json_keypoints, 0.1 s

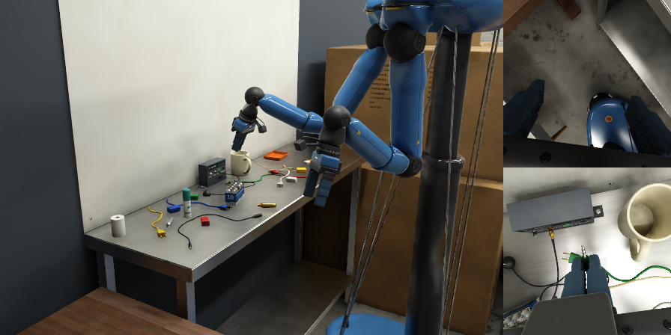R 616 -175 148, 34 -17 -93, -43 -90 0, 7. L 322 385 152, 25 17 -95, 27 -96 -10, 94. Base. Camera 363 1645 606, 10 -95 -28, -99 -11 0
{"right": {"points": [575.8, -154.5, 259.4, 622.1, -162.5, 148.2, 610.4, -186.7, 148.3]}, "left": {"points": [292.8, 364.1, 266.8, 337.6, 330.1, 146.5, 307.0, 439.3, 158.2]}, "base": [0.0, 0.0, 0.000]}

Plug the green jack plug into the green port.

{"right": {"points": [577.6, -154.2, 257.5, 621.8, -164.8, 146.0, 613.1, -182.9, 146.1]}, "left": {"points": [293.0, 364.3, 266.7, 337.9, 330.3, 146.4, 307.2, 439.5, 158.1]}}
